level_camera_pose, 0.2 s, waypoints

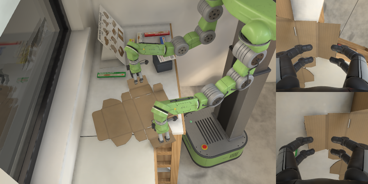R -108 1243 1153, 2 100 -5, 31 -6 -95, 42, tips 18 -28 133, 18 30 131, -18 30 131, -18 -28 133. L 26 1242 731, -2 100 5, 31 5 -95, 44, tips 18 29 133, 18 -31 131, -18 -30 130, -18 29 131. Base. Camera 1302, -6 76 64, 100 8 0
R473811538502600495531494405042t500500500i500500500m500500500r500500500 L507811433498600505531505405044t500500500i500500500m500500500r500500500 B500500500

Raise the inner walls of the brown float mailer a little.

R464808534500600499531499405040t500501498i500498500m500498500r500499498 L497808431500600501530501405041t500499498i500502501m500502500r500500499
